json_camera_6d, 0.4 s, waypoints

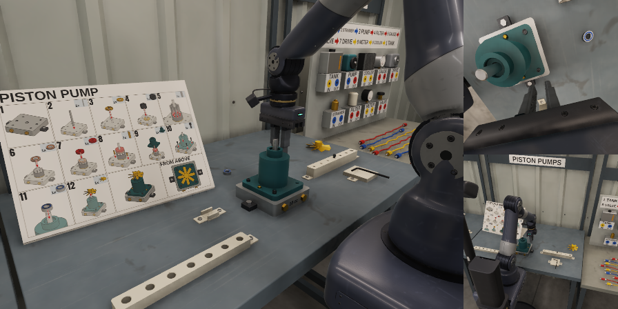R 124 -9 772, -1 94 34, -64 -27 72, 20. Base. Camera 352, 1 -94 -34
{"arm": {"position": [0.124, -0.009, 0.772], "rotation": [-0.771, 0.211, -0.601, -0.637, -0.269, 0.722], "gripper": 0.020}, "base": [0.000, 0.000, 0.000]}

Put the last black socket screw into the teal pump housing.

{"arm": {"position": [0.249, -0.054, 0.847], "rotation": [-0.743, 0.220, -0.632, -0.669, -0.259, 0.696], "gripper": 0.020}, "base": [0.000, 0.000, 0.000]}
